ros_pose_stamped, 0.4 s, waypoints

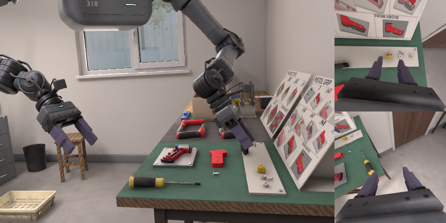R 340 -194 158, 58 40 -71, 57 -82 0, 68. L 442 267 103, 41 38 -83, 68 -74 0, 42. Base. Camera 1081 -295 350, -89 42 -17, 44 90 -6
right_pose: {position: {x: 0.3399, y: -0.1939, z: 0.1580}, orientation: {x: -0.882, y: -0.277, z: -0.364, w: 0.115}}
right_gripper: {position: 0.0683}
left_pose: {position: {x: 0.4418, y: 0.2667, z: 0.1026}, orientation: {x: -0.891, y: -0.348, z: -0.274, w: 0.104}}
left_gripper: {position: 0.0420}
base: {forward: 0.0000, left: 0.0000, turn_left: 0.000}

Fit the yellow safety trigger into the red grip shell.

right_pose: {position: {x: 0.3398, y: -0.1938, z: 0.1578}, orientation: {x: -0.882, y: -0.277, z: -0.364, w: 0.115}}
left_pose: {position: {x: 0.4522, y: 0.2781, z: 0.0983}, orientation: {x: -0.805, y: -0.539, z: -0.208, w: 0.139}}
